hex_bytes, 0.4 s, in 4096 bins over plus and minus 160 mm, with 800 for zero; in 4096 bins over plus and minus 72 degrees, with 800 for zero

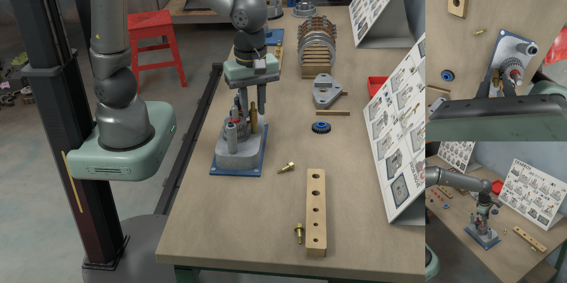R 46 532 932, 0 100 0, -97 0 -23, 26. Camera 638, -5 55 84, 100 9 0

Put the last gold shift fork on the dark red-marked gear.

7FF80175C800800800C42
